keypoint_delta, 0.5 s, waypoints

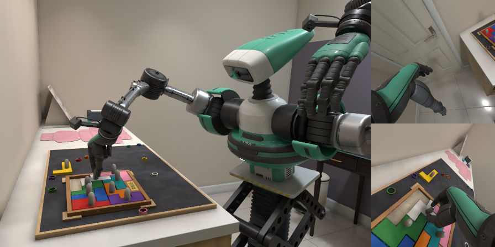R -265 290 820, -4 100 1, -59 -3 81, 12, tips 15 28 124, 15 65 126, 6 45 64, -10 42 58, -22 41 52. L 245 40 491, 0 100 0, 77 0 63, 96, tips 15 12 123, 21 -106 124, 4 -106 125, -13 -107 122, -28 -104 102. Base. Camera 348, 1 16 99, 100 -4 0

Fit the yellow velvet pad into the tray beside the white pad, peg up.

R483468514502501497497500504t500499500i500503500m500499507r500499507l500499506 L499500501501500499501500499 B501500500
